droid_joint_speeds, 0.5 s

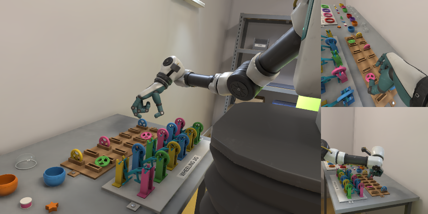R joints 32 38 49 -109 88 122, 488 -355 84, -27 25 -93, 77 63 -5, 29, tips 15 16 110, 15 77 111, 6 44 73, -10 40 65, -21 39 58. Torso joints 370. Base. Camera 93 383 359, 41 -87 -26, -89 -45 10

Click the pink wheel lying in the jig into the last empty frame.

[-0.16, 0.05, 0.05, 0.28, -0.22, 0.53, 0.70, 0.000, -0.001, 0.000, 0.001, 0.001, -0.001, 0.000, 0.000, 0.000, 0.000, 0.001, 0.001, 0.000, 0.001, 0.001, 0.000, 0.000, 0.000, 0.000]
